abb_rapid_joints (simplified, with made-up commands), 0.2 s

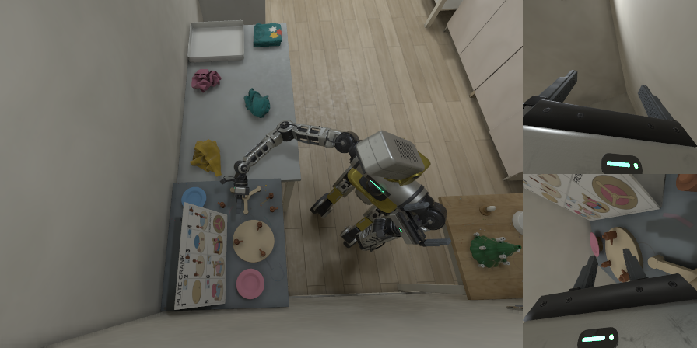R joints 45 63 -44 74 -60 46 19, 588 -363 974, 65 58 -49, -23 -47 -86, 46. L joints 36 -14 -23 138 34 26 129, 223 179 1440, -19 31 93, 19 94 -28, 110. Torso joints 429. Base. Camera 691 -27 2233, -23 -30 -93, -75 66 -3
T_ROB_R: MoveAbsJ [44.8,63.0,-43.8,73.9,-60.3,46.3,18.9], v10, fine, tool0;
T_ROB_R: g_MoveTo 46.5;
T_ROB_L: MoveAbsJ [36.1,-13.7,-22.8,138.3,33.9,26.1,129.4], v10, fine, tool0;
T_ROB_L: g_MoveTo 110.0;
Set_torso [429.2];
Set_base [0.0,0.0,0.0];

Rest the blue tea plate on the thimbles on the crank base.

T_ROB_R: MoveAbsJ [37.9,62.4,-37.7,72.7,-51.9,40.2,12.9], v150, fine, tool0;
